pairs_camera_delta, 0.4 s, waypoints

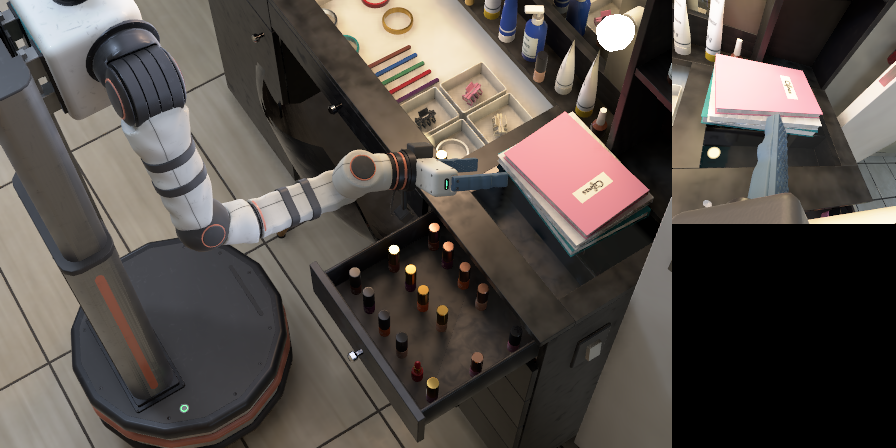R 230 -99 1895, 94 -8 33, 34 27 -90, 96. Camera 1888, -5 -50 -86

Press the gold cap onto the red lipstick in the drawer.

position x=-20 y=-13 z=+75 rotation rx=+11.1 ry=-9.9 rz=+22.1 grip=-44
